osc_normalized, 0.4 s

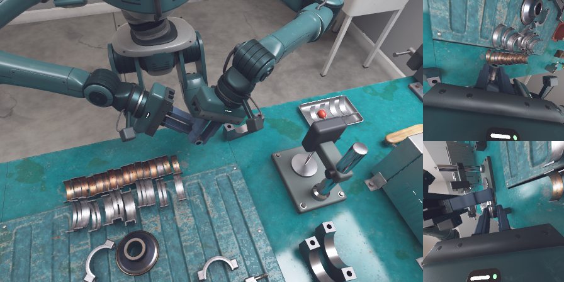R 480 7 1027, 35 81 -46, 4 -51 -86, 17. L 514 11 1031, 8 -51 -85, 1 -86 52, 20. Camera 853 -84 1541, -52 20 -83, 29 96 4

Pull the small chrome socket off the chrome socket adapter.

[-0.024, -0.002, 0.000, 0.000, 0.000, 0.000, 0.99, 0.000, 0.000, 0.000, 0.000, 0.000, 0.000, 1.00]
